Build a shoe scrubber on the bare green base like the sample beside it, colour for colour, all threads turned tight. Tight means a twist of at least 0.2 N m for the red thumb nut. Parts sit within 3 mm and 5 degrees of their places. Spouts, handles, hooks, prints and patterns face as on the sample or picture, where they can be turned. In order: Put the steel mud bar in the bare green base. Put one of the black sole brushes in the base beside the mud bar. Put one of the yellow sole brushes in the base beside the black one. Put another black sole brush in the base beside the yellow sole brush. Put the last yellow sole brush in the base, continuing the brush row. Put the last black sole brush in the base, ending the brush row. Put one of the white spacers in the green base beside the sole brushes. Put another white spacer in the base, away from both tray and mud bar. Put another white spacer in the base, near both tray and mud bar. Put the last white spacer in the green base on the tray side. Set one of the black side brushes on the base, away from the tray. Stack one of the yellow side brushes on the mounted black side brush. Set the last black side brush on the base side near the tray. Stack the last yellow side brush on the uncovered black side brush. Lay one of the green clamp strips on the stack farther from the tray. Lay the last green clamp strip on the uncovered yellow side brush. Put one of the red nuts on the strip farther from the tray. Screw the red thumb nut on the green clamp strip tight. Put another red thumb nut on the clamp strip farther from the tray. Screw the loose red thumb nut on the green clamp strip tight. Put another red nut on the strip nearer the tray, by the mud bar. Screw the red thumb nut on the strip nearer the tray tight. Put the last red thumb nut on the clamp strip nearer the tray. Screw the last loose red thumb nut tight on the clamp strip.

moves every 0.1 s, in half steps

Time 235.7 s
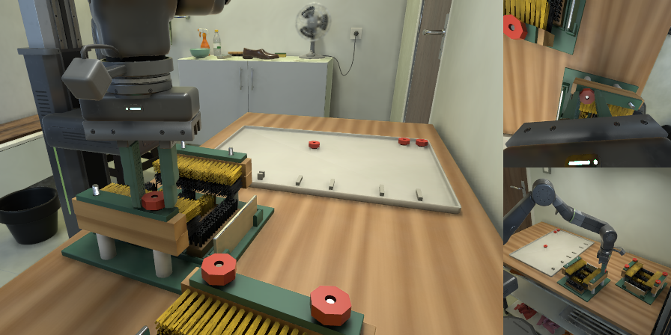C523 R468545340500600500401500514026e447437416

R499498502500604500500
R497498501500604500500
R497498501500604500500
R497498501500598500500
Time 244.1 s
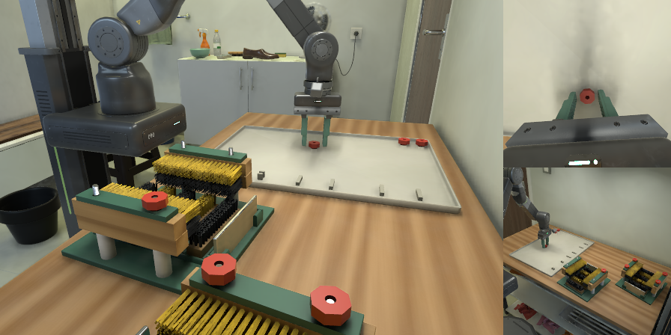C523 R535569463500600500401500511040e488433483

R498506499
hold
R497500501500502500475
hold
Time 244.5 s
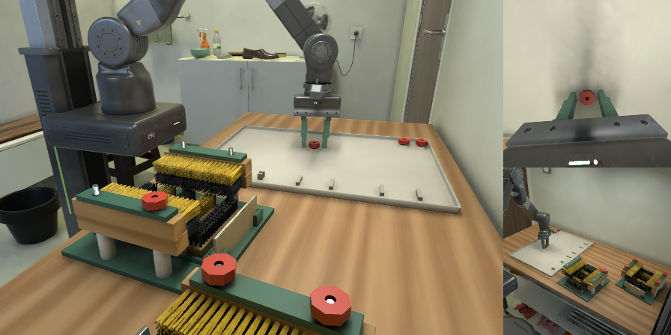C523 R535570463500600500401500512040e489433483

hold
R500498500
hold
R498498499
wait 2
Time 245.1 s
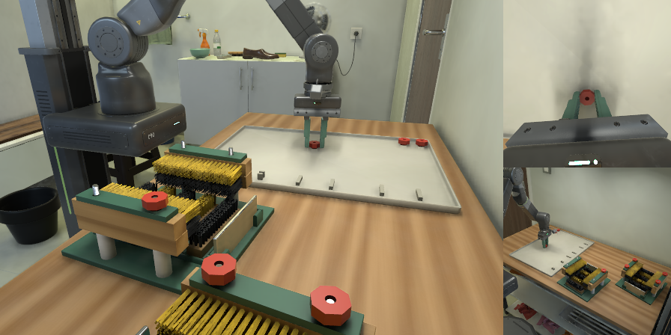C523 R535570463500600500401500512026e489433483

hold
R498486499
R496474498
R491458491500496500500
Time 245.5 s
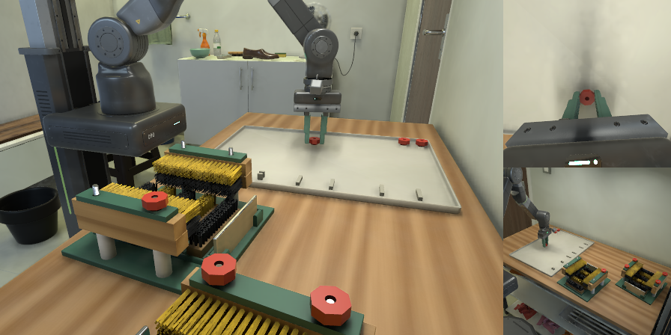C523 R534566463500600500401500512026e487432483

R482448478500492500500
R464454454500484500500
R448466433500476500500
R439470420500472500500
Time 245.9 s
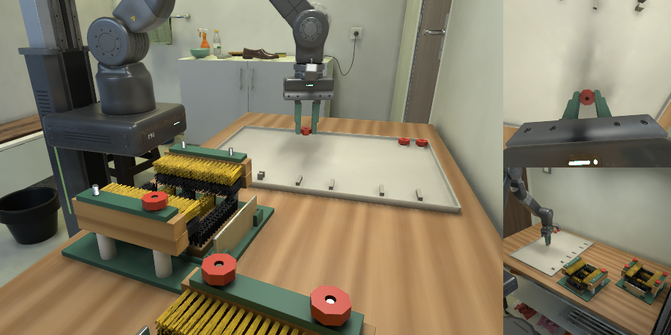C523 R526557451500600500400500497026e479424478

R436470416500470500500
R433470417500470500500
R433470417499470502500
R434470415499468502500
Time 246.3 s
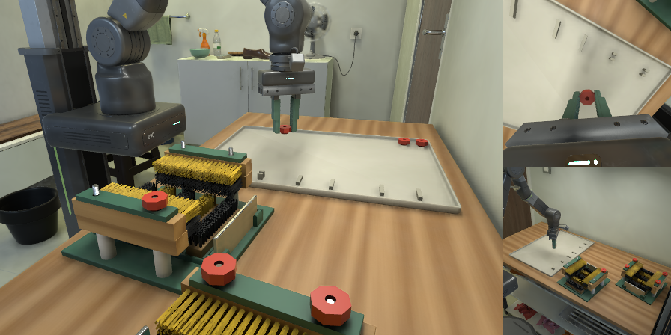C523 R511551432500600500403500474026e469419468

R434472415499468502500
R435472418500470500500
R435470418498470499500
R436470416497470501500
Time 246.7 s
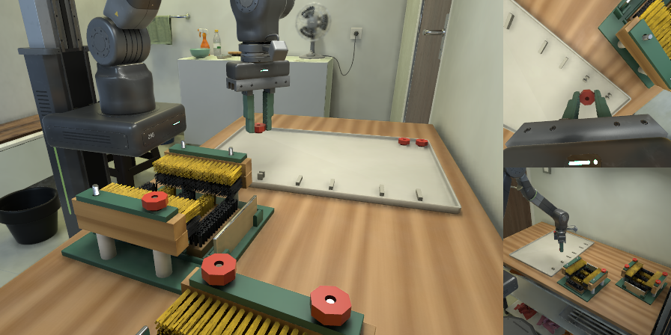C523 R497545414501600500412501452026e459415459

R436470416499470502500
R435472418499470502500
R435474418498470499500
R434480415498470499500
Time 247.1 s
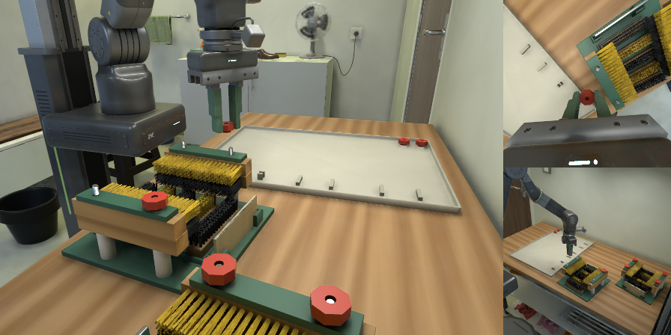C523 R483539395501600500425501433026e450414451

R432486415499468502500
R434492415499468502500
R434494415499470502500
R434494415500470500500
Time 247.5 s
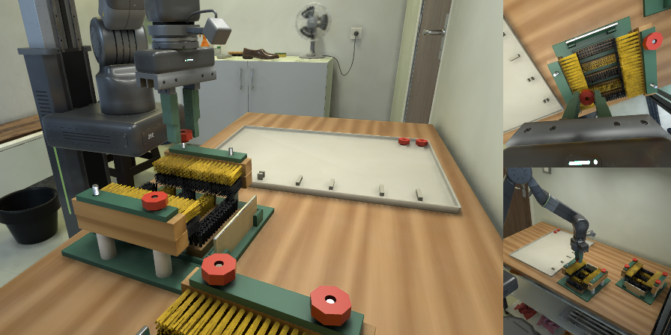C523 R470537378500600501441500419026e444416441

R434496415498468499500
R432496415497468501500
R433496417497470501500
R440498427500472500500
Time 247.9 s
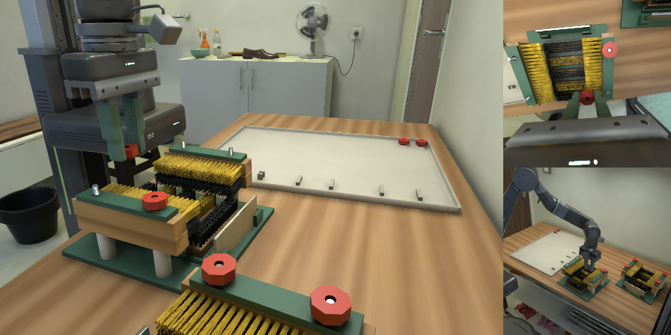C523 R453537357500600500464500407026e438421430

R450502438500476500500
R467506458497484501500
R483510479497492501500
R494508495
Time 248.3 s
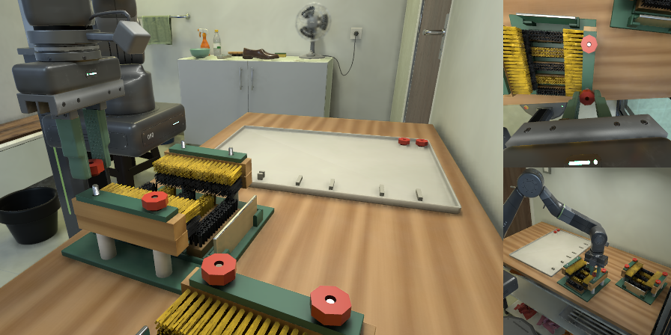C523 R447538349500600500474500403026e435425423

R497502501
R499498502
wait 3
R500498504
R502498505
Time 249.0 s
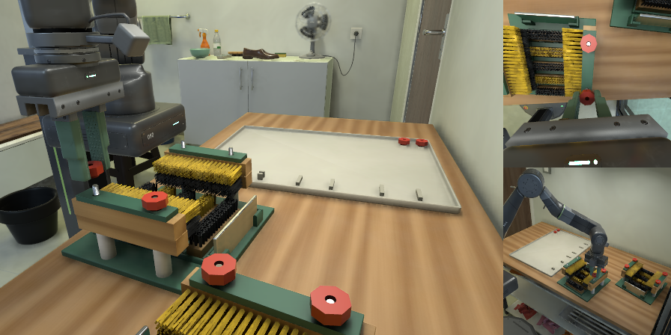C523 R447539349500600500474500403026e435425423

hold
hold
hold
R496506503
R496516503
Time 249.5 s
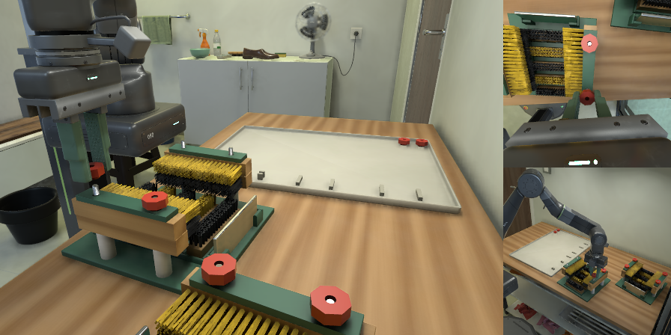C523 R447540349500600500474500403026e435425423

R496518503
R499514502500498500500
R499514502
R499514502
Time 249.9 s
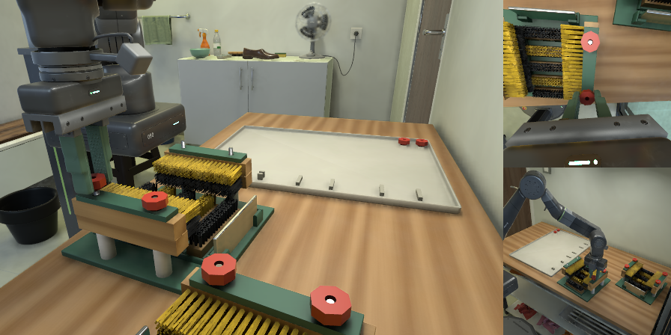C523 R447543349500600500475500403026e436427421

hold
R497502501
hold
hold
R497502501500542500500
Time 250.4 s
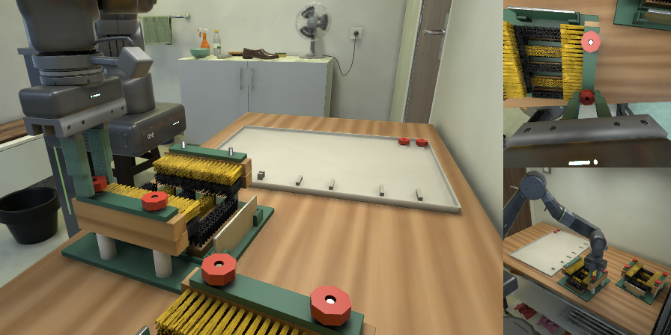C523 R447544349500600500471500404026e436427420

R497502501500586500500
R497502501500600500500
R497502501500600500500
R498502504500600500500
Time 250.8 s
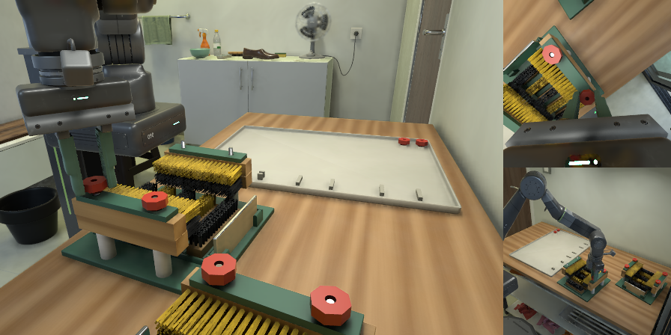C523 R447544349500600500414500449026e436427420

R498502504500600500500
R498502504500600500500
R498502504500602500500
R498502504500602500500
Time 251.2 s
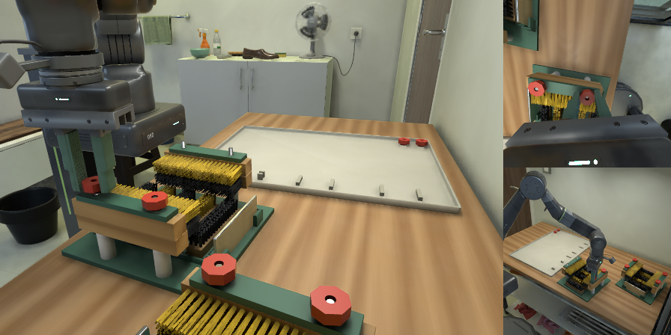C523 R447544349500600500403500523026e436427420

R499502502500600500500
R499502502501600498500
R499502502501602498500
R501502503500602500500
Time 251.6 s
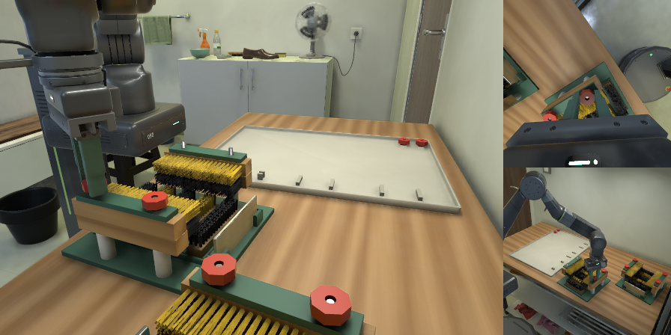C523 R447544349500600500445500584026e436428420

R501502503500600500500
R501502503501600498500
R501500503500600500500
R502500501500600500500
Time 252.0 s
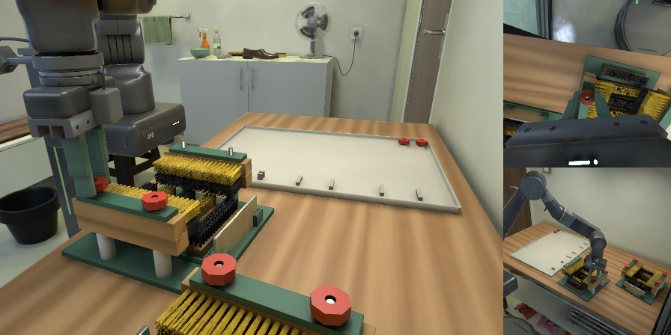C523 R447545349500600500517500598026e436427420

R502500501500602500500
R500500500498602499500
R500500500498594499500
R500500500500558500500
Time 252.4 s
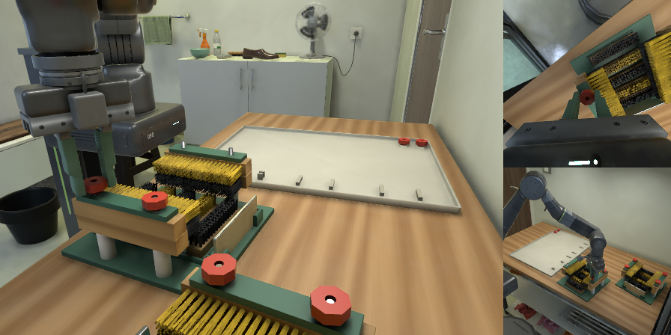C523 R447545349500600500577500564026e436427420

hold
R500500500498504499500
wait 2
R500500500500500500511
hold
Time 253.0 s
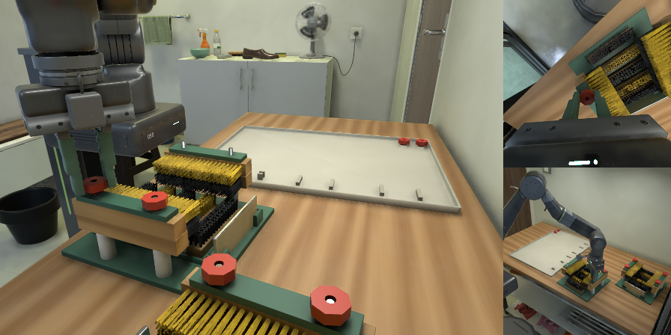C523 R447545349500600501579500561026e436428420

hold
hold
hold
hold
hold
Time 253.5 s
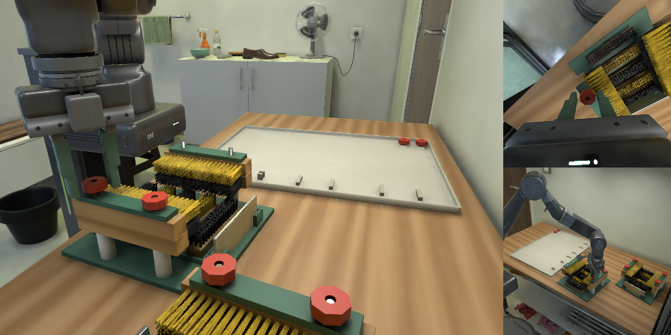C523 R447545349500600500579500561037e436428420

hold
R499498502498456499500
R499498502498414499500
R499498502500400500500
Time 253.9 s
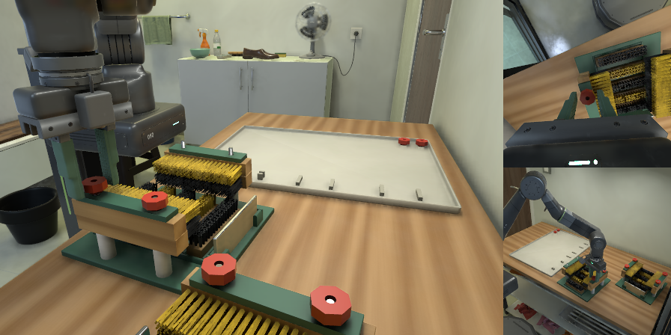C523 R447545349500600500548500588037e436427420

R499498502500398500500
R499500502500396500500
R499498502500396500500
R501498503500398500500
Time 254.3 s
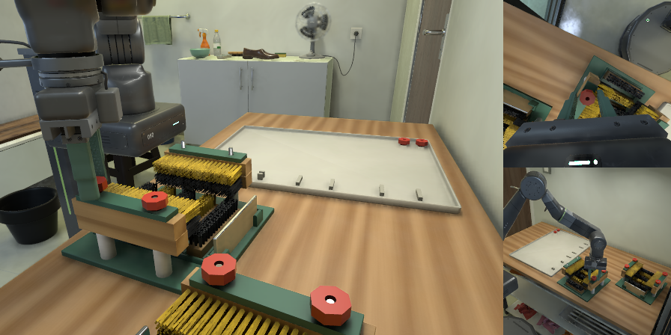C523 R447545349500600500471500596037e436428420

R501498503500398500500
R499498502500398500500
R499498502500398500500
R499498502500396500500
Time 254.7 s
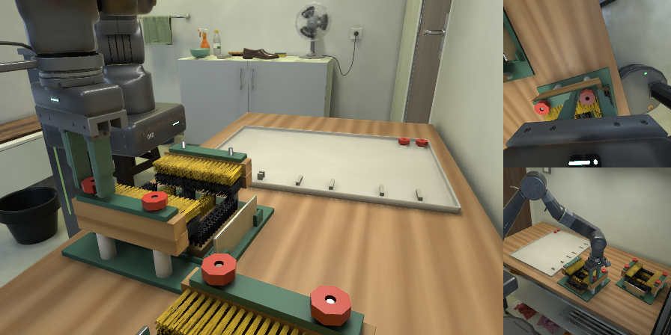C523 R447545349500600500412500547037e436428420

R499498502500396500500
R499498502500398500500
R499498502500398500500
R499498502500398500500
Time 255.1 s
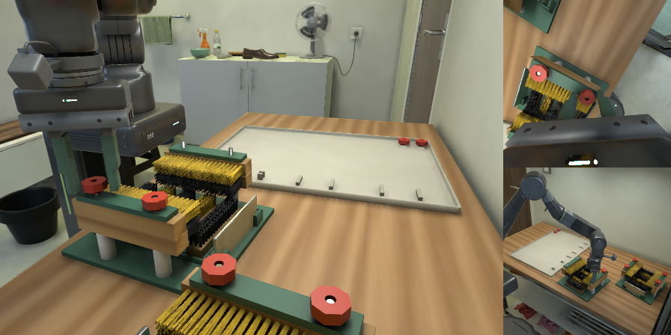C523 R447545349500600500404500471037e436428420

R499498502498398499500
R499498502498398499500
R498498504500396500500
R498498504500396500500
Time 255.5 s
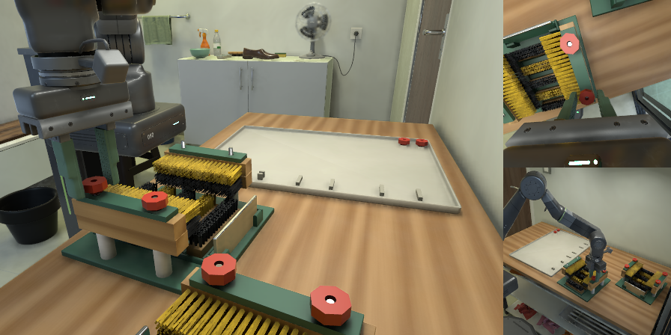C523 R447545349500600500453500412037e436427420

R499498502500398500500
R499498502500398500500
R499498502500398500500
R499498502498398499500
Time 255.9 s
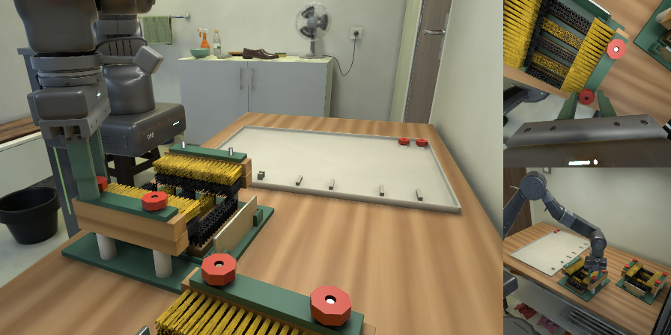C523 R447545349500600501529500404037e436428420

R499498502498396499500
R499498502500396500500
R499498502500398500500
R501498503498398499500
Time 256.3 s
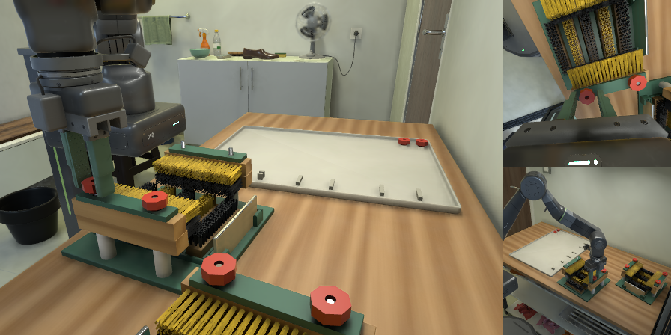C523 R447545349500600500588500453037e436428420

R499498502498404499500
R499498502500440500500
hold
hold
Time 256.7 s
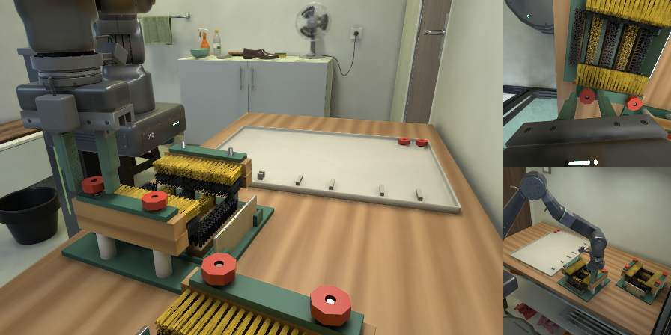C523 R447545349500600501599500487037e436428420

R499498502500500500478
hold
hold
hold
hold
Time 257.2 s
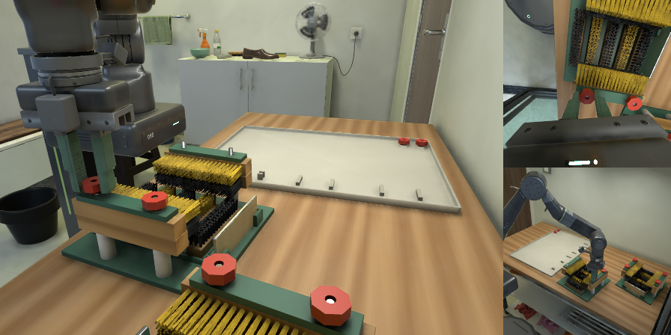C523 R447545349500600501599500487026e436428420

hold
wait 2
R498498504498544499500
R498498504500588500500
R499498502500602500500
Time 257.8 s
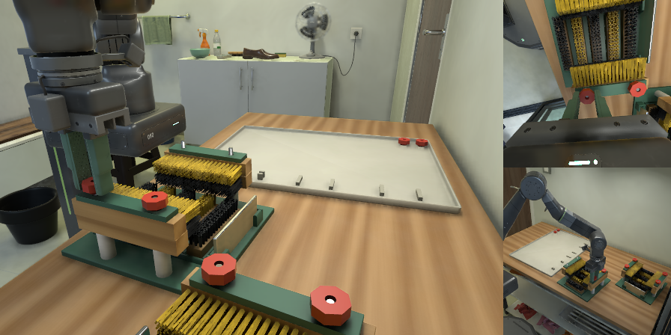C523 R447545349500600500585500448026e436428420

R501498503500602500500
R501498503500602500500
R501498503500604500500
R501498503500604500500
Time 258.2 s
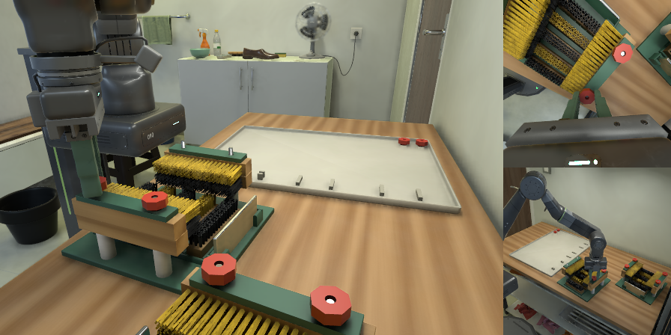C523 R447545349500600500523500403026e436427420

R501498503500602500500
R502498501500602500500
R502498501500604500500
R500498500500604500500
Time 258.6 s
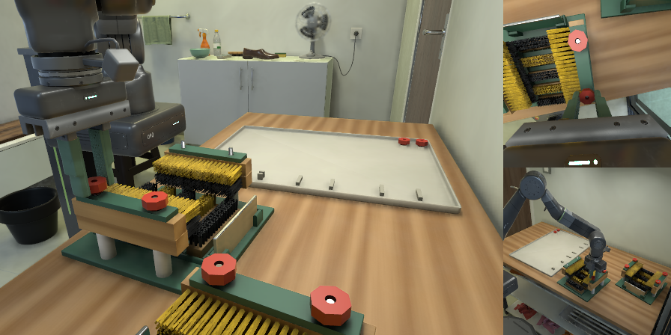C523 R447545349500600500456500410026e436427420

R500498500500602500500
R500498500500602500500
R500498500500602500500
R500498500500602500500
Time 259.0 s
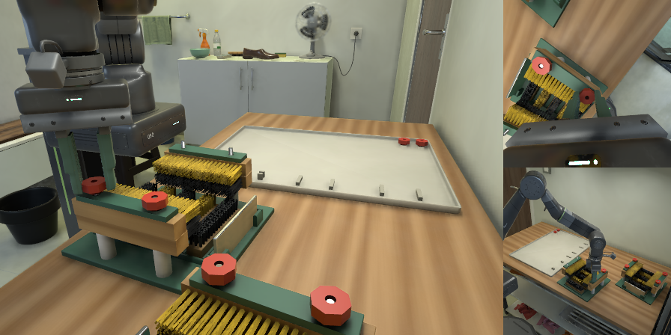C523 R447545349500600500403500477026e436427421

R500498500501604498500
R500498500501604498500
R498498499501602498500
R498498499501602498500
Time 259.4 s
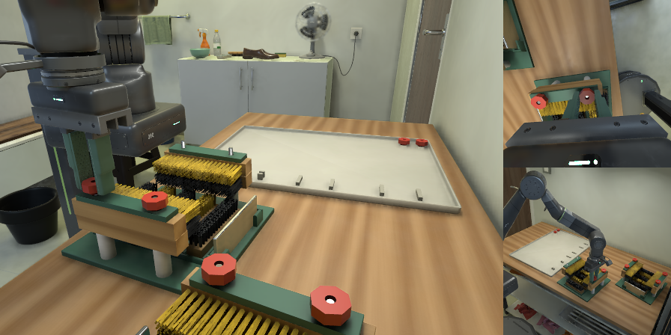C523 R447545349500600500410500544026e436427420

R498498499501604498500
R498498499501604498500
R498498499501602498500
R497498501501602498500
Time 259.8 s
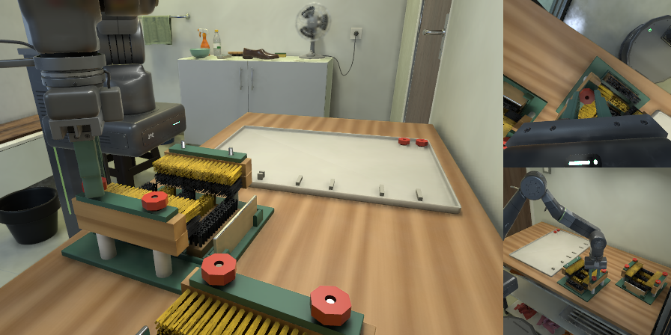C523 R447545349500600500477500597026e436428420

R497498501501604498500
R497498501500604500500
R497498501498602499500
R497498501498602499500
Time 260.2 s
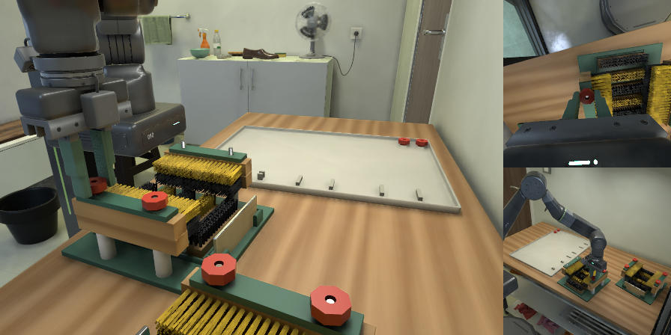C523 R447545349500600500553500585026e436428420

R497498501500596500500
R496498503500560500500
hold
hold
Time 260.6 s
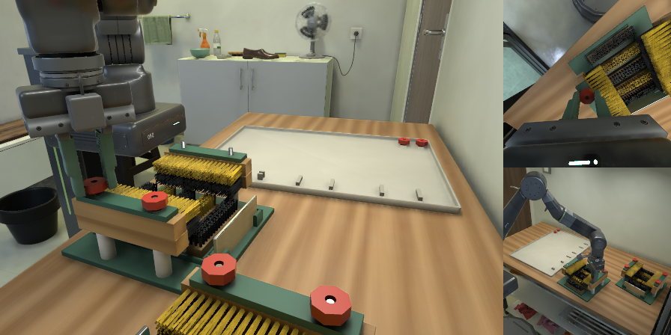C523 R447545349500600500580500561026e436428420

hold
R496498503498500499511
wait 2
R499498502
hold
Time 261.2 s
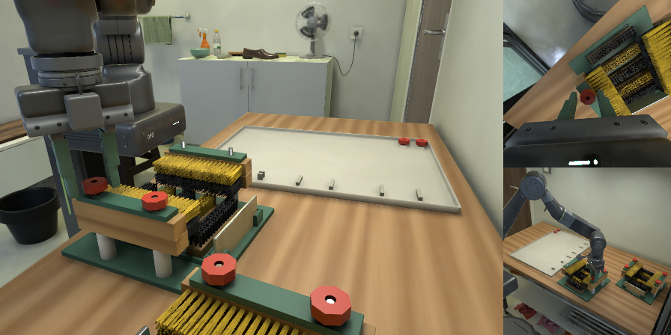C523 R447545349500600500580500560037e436427420

hold
hold
R499498502500456500500
R499498502500412500500
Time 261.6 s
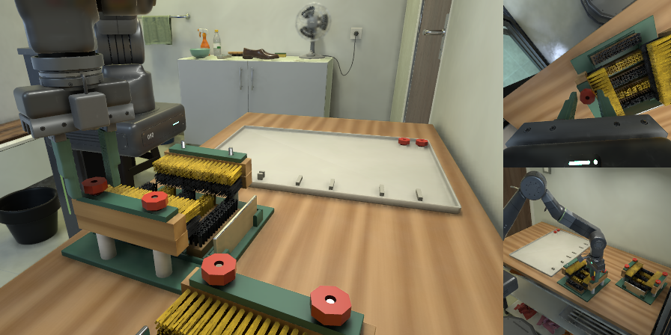C523 R447545349500600500564500577037e436428420

R499498502500398500500
R498498504500398500500
R499498502500398500500
R499498502500398500500
